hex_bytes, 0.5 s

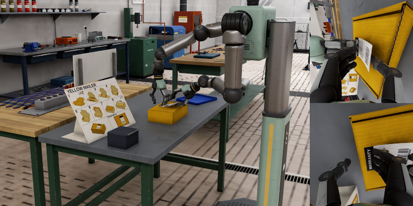R 30 570 2316, 4 100 -3, 86 -5 -50, 53, tips 0 -36 145, 23 34 146, 0 35 147, -23 35 147. L 125 547 2262, -71 58 39, 51 81 -29, 32, tips 0 29 144, 23 -19 146, 0 -21 147, -23 -19 146. Base. Camera 661, 0 24 97, 100 0 0

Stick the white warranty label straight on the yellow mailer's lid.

800800800800800800965800800800800807815800800800800800800800800800800800800D3E8007A680F80080080080080F7FF800800800800800800
